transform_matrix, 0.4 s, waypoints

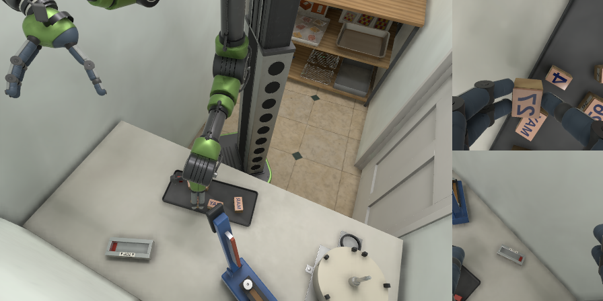R 472 392 542, 6 81 -58, 94 15 31, 126, tips 0 -75 146, 12 74 147, -12 74 147. L 250 486 83, 14 22 -97, -12 -96 -24, 26, tips 0 21 145, 12 -22 146, -12 -22 147. Base. Camera 231 835 896, -12 -54 -83, -98 21 1
right matrix: -0.344 0.937 0.064 0.472 0.568 0.153 0.809 0.392 0.748 0.314 -0.585 0.542; gripper: 0.126; thumb: 0.000 -0.075 0.146; index: 0.012 0.074 0.147; middle: -0.012 0.074 0.147
left matrix: 0.983 -0.117 0.140 0.250 -0.146 -0.965 0.220 0.486 0.110 -0.237 -0.965 0.083; gripper: 0.026; thumb: 0.000 0.021 0.145; index: 0.012 -0.022 0.146; middle: -0.012 -0.022 0.147
base: 0.000 0.000 0.000

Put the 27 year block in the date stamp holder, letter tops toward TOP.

right matrix: -0.344 0.937 0.064 0.472 0.568 0.154 0.809 0.392 0.748 0.314 -0.585 0.542
left matrix: 0.577 -0.794 0.190 0.306 -0.811 -0.533 0.241 0.514 -0.090 -0.293 -0.952 0.088; gripper: 0.011; thumb: 0.000 0.015 0.143; index: 0.012 -0.017 0.145; middle: -0.012 -0.016 0.145
base: 0.000 0.000 -0.001
